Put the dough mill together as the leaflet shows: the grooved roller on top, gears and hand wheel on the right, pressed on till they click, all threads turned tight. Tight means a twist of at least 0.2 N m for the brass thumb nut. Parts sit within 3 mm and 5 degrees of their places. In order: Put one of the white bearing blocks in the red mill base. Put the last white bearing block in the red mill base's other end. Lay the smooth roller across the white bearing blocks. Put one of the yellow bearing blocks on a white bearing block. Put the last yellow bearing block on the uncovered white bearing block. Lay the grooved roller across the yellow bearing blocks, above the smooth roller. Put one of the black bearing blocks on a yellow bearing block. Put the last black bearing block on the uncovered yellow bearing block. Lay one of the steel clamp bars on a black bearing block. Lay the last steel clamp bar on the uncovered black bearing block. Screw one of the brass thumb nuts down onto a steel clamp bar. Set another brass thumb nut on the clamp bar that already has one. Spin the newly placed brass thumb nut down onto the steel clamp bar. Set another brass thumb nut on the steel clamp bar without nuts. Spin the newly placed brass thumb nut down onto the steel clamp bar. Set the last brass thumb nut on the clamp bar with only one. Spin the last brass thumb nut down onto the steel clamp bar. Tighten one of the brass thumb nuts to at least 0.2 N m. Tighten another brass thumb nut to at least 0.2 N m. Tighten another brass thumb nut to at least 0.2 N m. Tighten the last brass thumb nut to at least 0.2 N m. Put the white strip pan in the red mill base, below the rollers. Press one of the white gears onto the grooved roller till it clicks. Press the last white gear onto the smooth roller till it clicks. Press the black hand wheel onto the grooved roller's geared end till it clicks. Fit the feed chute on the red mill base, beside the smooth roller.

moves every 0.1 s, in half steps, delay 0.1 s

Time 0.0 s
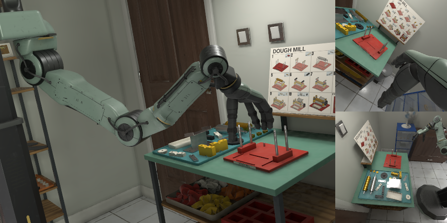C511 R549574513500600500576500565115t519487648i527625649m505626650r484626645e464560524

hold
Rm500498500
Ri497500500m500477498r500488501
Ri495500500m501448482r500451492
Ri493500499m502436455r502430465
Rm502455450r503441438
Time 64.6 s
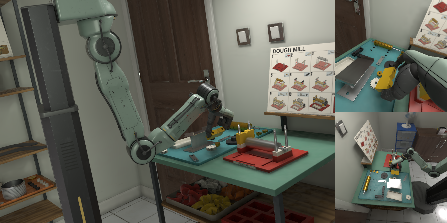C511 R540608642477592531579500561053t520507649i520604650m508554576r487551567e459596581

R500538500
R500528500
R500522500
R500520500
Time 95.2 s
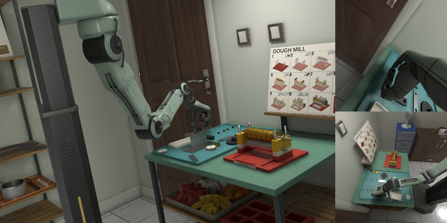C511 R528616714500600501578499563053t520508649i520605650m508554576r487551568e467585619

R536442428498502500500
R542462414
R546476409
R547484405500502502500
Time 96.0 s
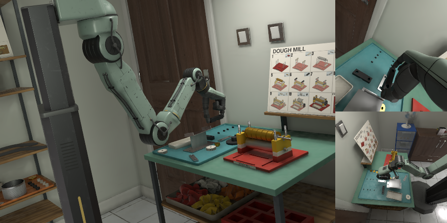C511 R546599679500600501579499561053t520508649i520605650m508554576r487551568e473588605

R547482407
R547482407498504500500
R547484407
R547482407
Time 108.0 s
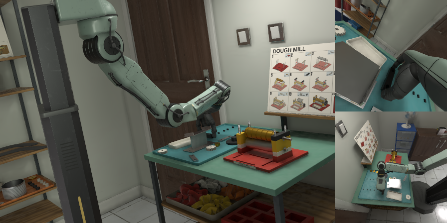C511 R534620694500600500443500582052t519507649i520604650m508553577r487550569e491577615

R537452418500550500500m500501499r500501499
R540456412500552500500
R542458412498554502500
R540458412498554502500
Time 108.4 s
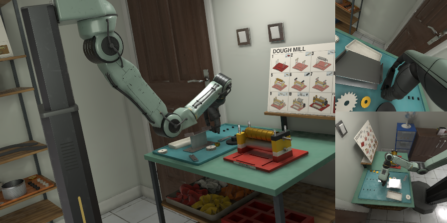C511 R542609676500600501477499597053t519507649i520604650m508554576r487551568e486584602

R542456412498552500500
R542456412498552500500
R540456412498554500500
R540456412498554500500
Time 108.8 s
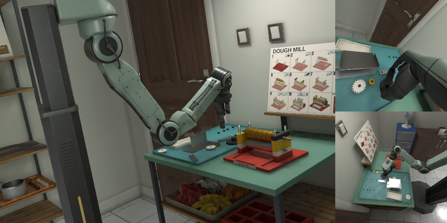C511 R551600657500600501517499598053t519507649i520604650m508554576r487551568e484587594

R542456412498554500500
R542456412498554502500
R542456412498552502500
R542458412498552500500
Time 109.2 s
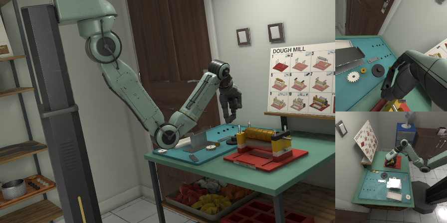C511 R560590637500600501555500583053t519507649i520604650m508554576r487551568e485587589

R540468414498552500500
R537484420498548500500
R526510447498534500500
R513532475498516500500
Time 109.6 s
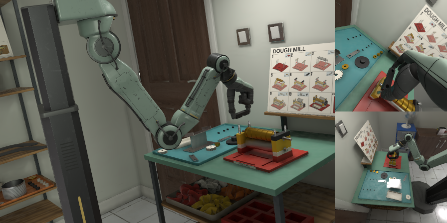C511 R568585620500600501581499558053t519507649i520604650m508554576r487551568e486588585

R505526492
R502508498
hold
hold
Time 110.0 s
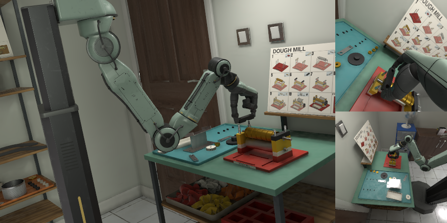C511 R569589618500600500583500555053t519507649i520604650m508554576r487551568e484588584

hold
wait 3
R493504509500502498500
R488510519
R490512515
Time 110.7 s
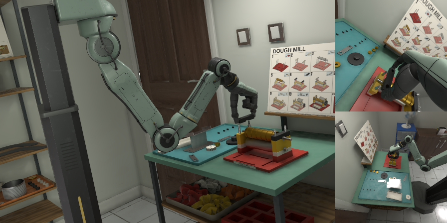C511 R568590619501600500584499554053t519507649i520604650m508554576r487551568e482589585

R497514508
R500516500
R500516498
R500516500
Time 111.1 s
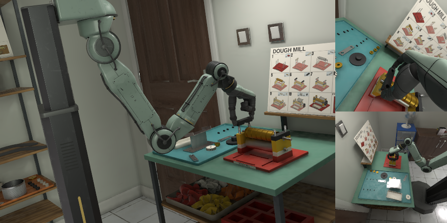C511 R568592621501600500584499554053t519507649i520604650m508554576r487551568e480590585

R500516500
R500514500
R500514500
hold
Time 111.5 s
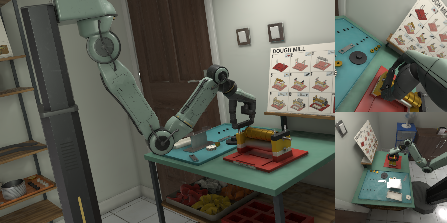C511 R568596621501600500584499554053t519507649i520604650m508554576r487551568e478591584

hold
hold
R500510500
R500520500
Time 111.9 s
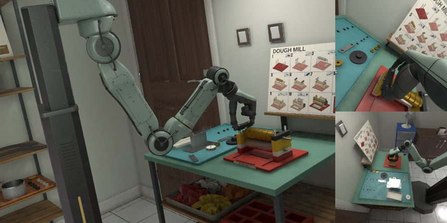C511 R568597621501600500584499554053t519507649i520604650m508554576r487551568e477591584

R500522500
R500520500t502517499i501483499
Rt500506500i500494500
Rt500499500i500501500
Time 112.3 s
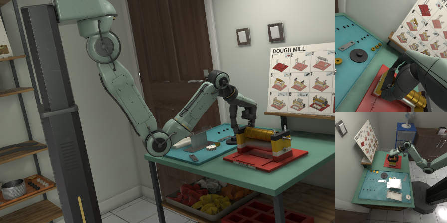C511 R568601621501600500584499555053t519507649i519604650m508554576r487551568e475592584

R500504500
Rt500499500
Ri500501500
Rt500497500i500503500
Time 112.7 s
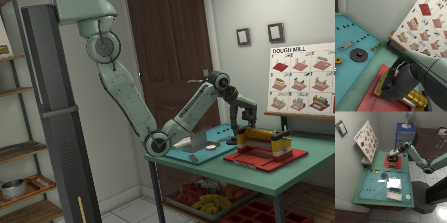C511 R568602621501600500584499554056t519505649i519607650m508554576r487551568e475592584

Rt500493500i500507500m500499504r500499503
Ri500507500m500498508r500498507
Ri500504500m500498509r500497508
Rm500500507r500499507
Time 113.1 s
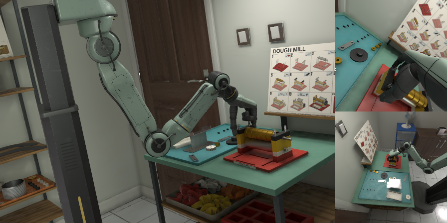C511 R568602621501600500584499554065t519499649i519614650m508552582r487549573e475592584

Rm500500506r500499505
Rr500500503
Rr500500502
hold
R500496500t500502500i500498500
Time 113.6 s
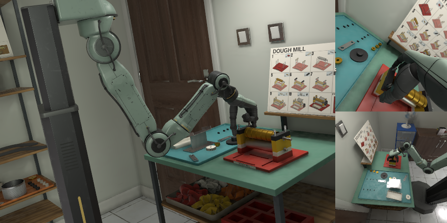C511 R568602621501600500584499554066t519498649i519614650m508552589r487548579e475592584

R500478500t500506500i500494500
R498460504498502500500
R493454525494504499500t500505500i500494500
R484460551488506499500t500502500i500497500
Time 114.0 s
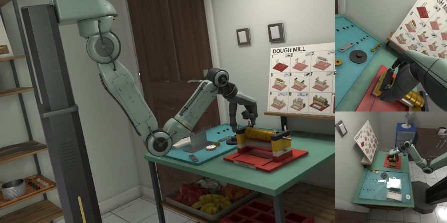C511 R567596622501600499585500553058t519503649i519608650m508552589r487548580e478591586

R478482574482510500500t501509501i501491501m500500499r500500498
R474506590478512500500t500503500i500499500m500500501r500500501
R473516598478512500500t500506500i500493500m500500499r500500499
R471518599478512500500t500498500i500503500m500500501r500500501
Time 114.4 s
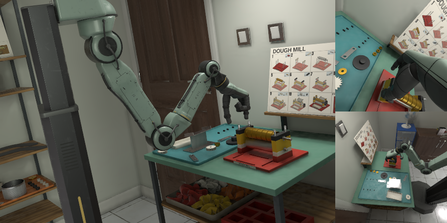C511 R563593635501599487588505547049t520509649i520602650m508552589r487548579e479589594

R471518599476514499500i500503500
R473518600476514499500t500497500
R473518600478512502500
R473518598477512504500
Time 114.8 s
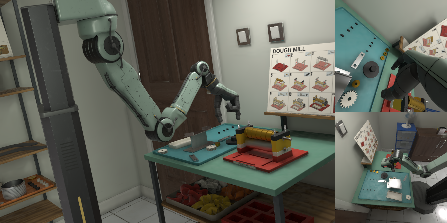C511 R557597656499595470592513536052t520508649i520605650m508552590r487548580e479585610

R473518594480512502500
R476520588482510502500
R479536576484510502500
R483556561488508503500
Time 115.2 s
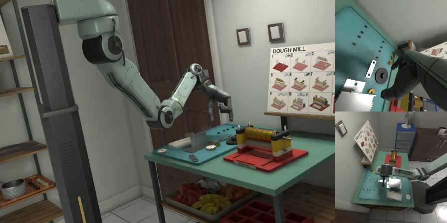C511 R550602679493588453595520523053t520507649i520605650m508552590r487548580e481573631

R488562539494504501500
R496552518498502500500
R500534504
hold
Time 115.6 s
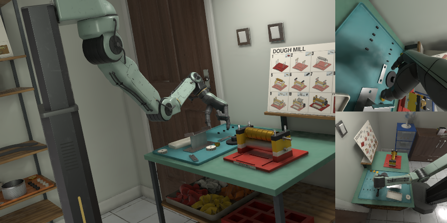C511 R548614686490585448596523518053t520507649i520605650m508552590r487548580e480570635

hold
hold
R500502498
hold
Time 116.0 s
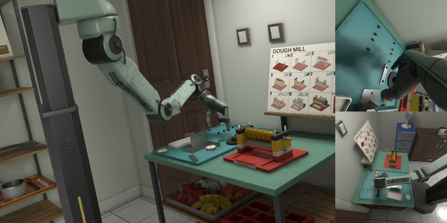C511 R548615686490585449596522519053t520507649i520605650m508552590r487548580e480571634

hold
hold
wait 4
R498518500500500502500
R498534500500498502500
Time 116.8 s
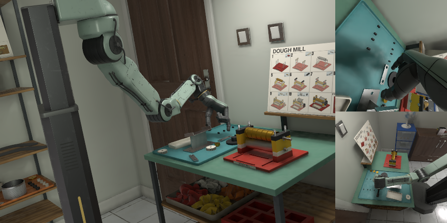C511 R548615686490585449596522519053t520507649i520605650m508552590r487548580e480571634

R498536500
R498526502
R497514512502500500500
R495504524
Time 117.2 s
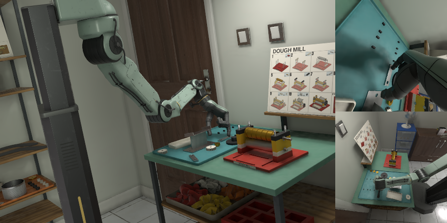C511 R547622686490585448595523519052t520507649i519605650m508552590r487548580e480571634

R492500531
R493500529
R496494518
R499486506
